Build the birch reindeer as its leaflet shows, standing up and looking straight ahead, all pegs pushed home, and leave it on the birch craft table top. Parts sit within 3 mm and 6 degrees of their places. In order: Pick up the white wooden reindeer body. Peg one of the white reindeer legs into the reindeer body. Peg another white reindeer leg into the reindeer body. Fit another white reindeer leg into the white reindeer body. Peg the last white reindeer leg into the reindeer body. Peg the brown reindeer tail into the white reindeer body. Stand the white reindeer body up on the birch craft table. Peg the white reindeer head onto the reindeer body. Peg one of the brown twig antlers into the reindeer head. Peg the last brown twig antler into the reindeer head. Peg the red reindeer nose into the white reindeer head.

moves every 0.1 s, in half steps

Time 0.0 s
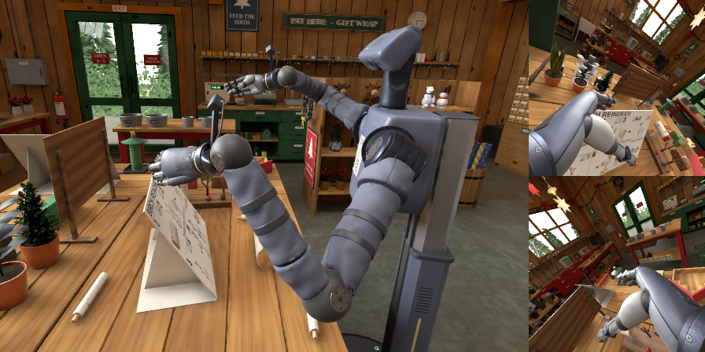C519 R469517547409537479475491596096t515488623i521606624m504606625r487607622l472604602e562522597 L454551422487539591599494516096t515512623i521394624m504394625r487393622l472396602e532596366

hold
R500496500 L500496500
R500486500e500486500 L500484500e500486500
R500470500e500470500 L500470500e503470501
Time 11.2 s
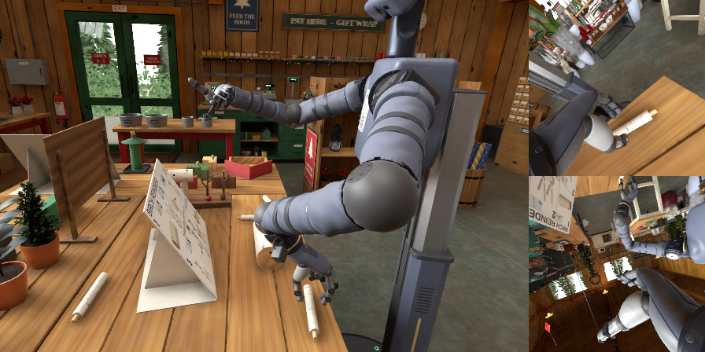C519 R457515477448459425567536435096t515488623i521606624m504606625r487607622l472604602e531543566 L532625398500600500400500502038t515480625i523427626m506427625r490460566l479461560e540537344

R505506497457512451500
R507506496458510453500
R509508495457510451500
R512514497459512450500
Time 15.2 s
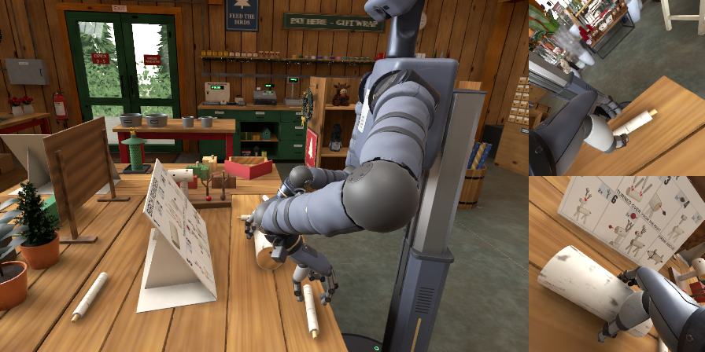C519 R506627473500600500400500491096t515488623i521606624m504606625r487607622l472604602e588595530 L532625398500600500400500502038t515480625i523427626m506427625r490460566l479461560e540537344

R501540502
R500524500
hold
hold
hold
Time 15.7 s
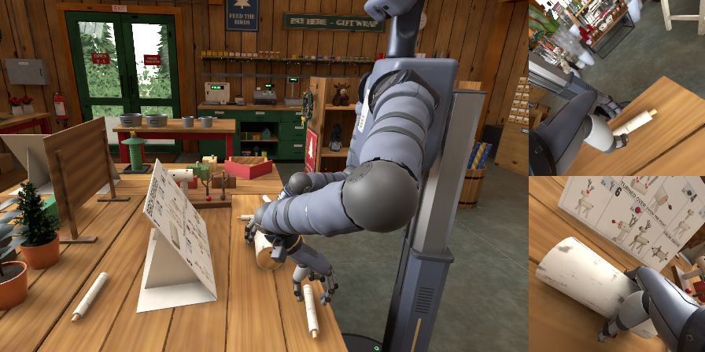C519 R505633474500600500400500491096t515488623i521607624m504606625r487607622l472604602e589595530 L532625398500600500400500502038t515480625i523427626m506427625r490460566l479461560e540537344

R497502499i500498501
R493502500t500504501m500496500r500496500l500497502
Ri500499500m500495500r500495500
Rt500499500m500495500r500495500l500497502
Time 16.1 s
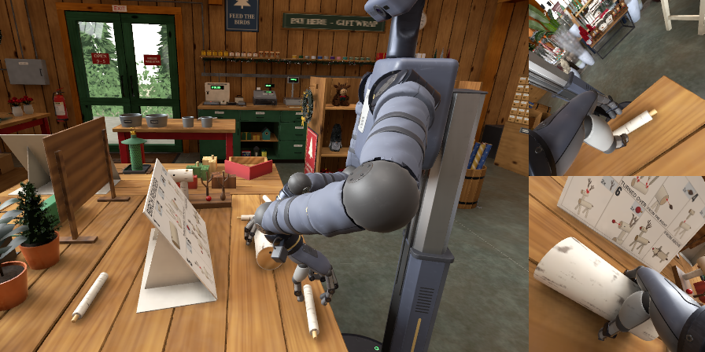C519 R505633473500600500400500491096t515490624i521605624m504602625r488602622l472602604e589595530 L532625398500600500400500502038t515480625i523427626m506427625r490460566l479461560e540537344

Rt500498500m500495500r500495500l500496502
Rm500495500r500495500
Rm500495500r500495500l500497501
Rm500495500r500495500
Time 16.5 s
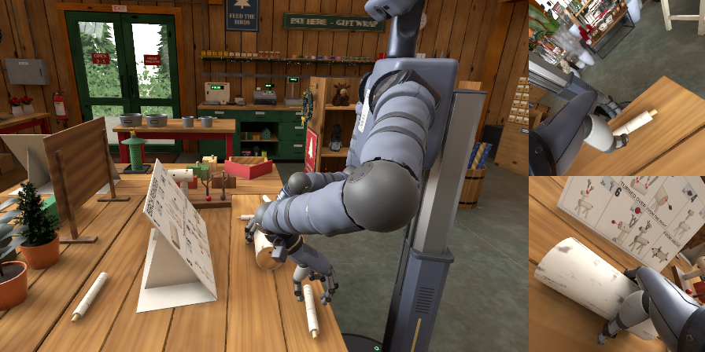C519 R505633473500600500400500491096t515485622i521606624m504596625r488596622l472597606e589595530 L532625398500600500400500502038t515480625i523427626m506427625r490460566l479461560e540537344

Rm500495500r500495500
Rm500495500r500495500l501494503
Rm500495500r500495500l501486504
Rm500495500r500495500
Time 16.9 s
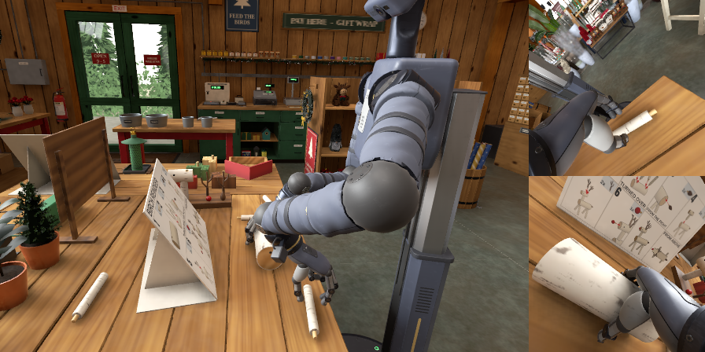C519 R504633473500600500400500491096t515487623i521606624m504591625r488591622l472593608e589595530 L532625398500600500400500502038t515480625i523427626m506427625r490460566l479461560e540537344

Rm500495500r500495500l500496501
Rm500495500r500495500
Rm500495500r500495500
R500500500m500495500r500495500
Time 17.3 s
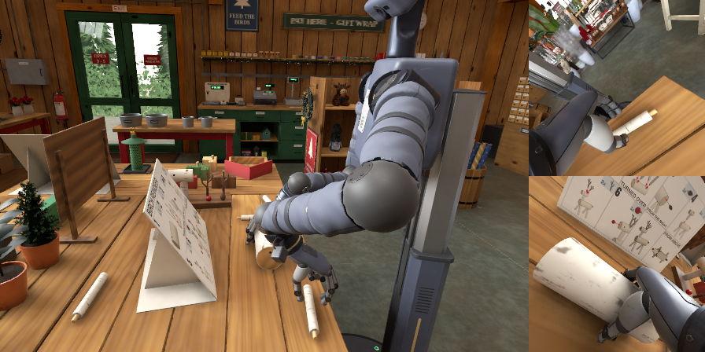C519 R505633473500600500400500491093t515487622i521606624m504584625r488584622l472590608e589595530 L532625398500600500400500502038t515480625i523427626m506427625r490460566l479461560e540537344

Rm500495500r500495500
Rm500495500r500501500
Rt500511503i500493502m499500500r500504500
Rt500515504i500491503
Rm500499499r500502500
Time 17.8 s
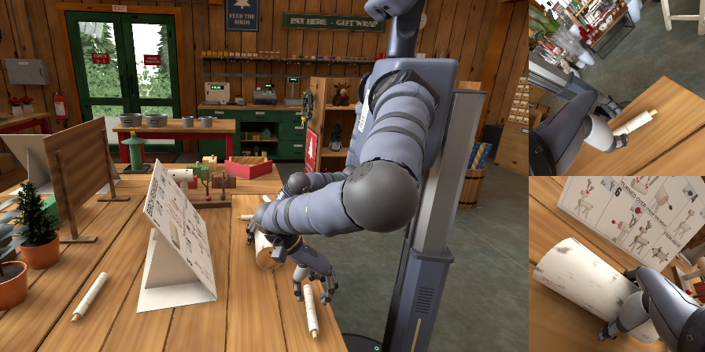C519 R505633473500600500400500491087t515490624i521600626m503583626r488586622l472590608e589595530 L532625398500600500400500502038t515480625i523427626m506427625r490460566l479461560e540537344

Rt500510502m501497499r500499500l500497501
Ri500499500m501495499r500499500
hold
Rt499508502i500499500
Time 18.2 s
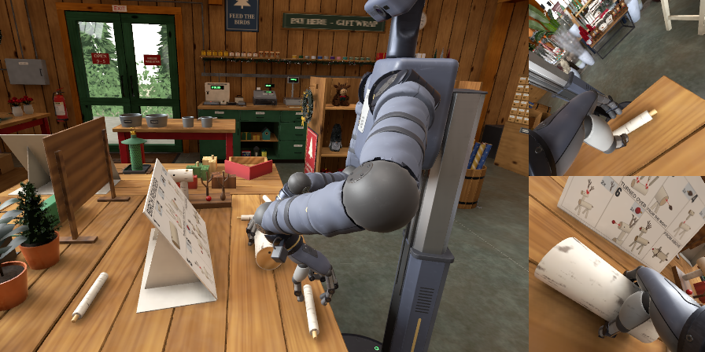C519 R505633473500600500400500491083t516493624i521598626m504584625r488586622l472590608e589595530 L532625398500600500400500502038t515480625i523427626m506427625r490460566l479461560e540537344

Ri500499500m500497500l501497501
Rt498511502i500497500m500495499l501496501
Rt499526503i500490502m500491499r500498500
Rt500543500i499482501m500486497r500496500l501494502
